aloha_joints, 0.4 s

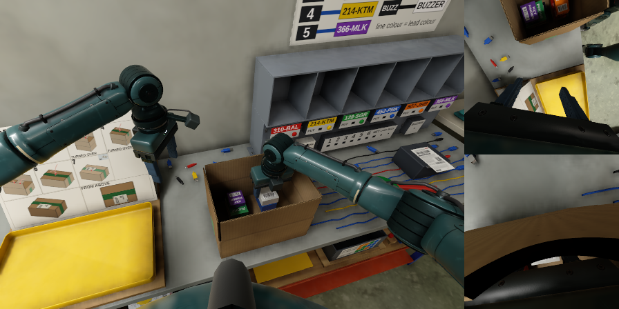R joints 54 18 -70 65 52 -76 28, 549 -108 73, 12 3 -99, 28 -96 1, 54. L joints 68 34 -66 92 72 -101 -52, 496 162 250, 0 -1 -100, -97 25 0, 74. Torso joints 486. Base. Head 0 44. Camera 111 0 658, 72 0 -70, 0 -100 0
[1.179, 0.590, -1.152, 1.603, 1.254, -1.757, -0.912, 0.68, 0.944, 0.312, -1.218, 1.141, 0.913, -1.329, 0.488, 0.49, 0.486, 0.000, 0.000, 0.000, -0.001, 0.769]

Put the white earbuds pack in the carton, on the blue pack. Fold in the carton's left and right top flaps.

[1.149, 0.581, -1.108, 1.607, 1.223, -1.783, -0.500, 0.68, 0.952, 0.317, -1.214, 1.161, 0.919, -1.350, 0.497, 0.61, 0.486, 0.000, 0.000, 0.000, 0.000, 0.769]
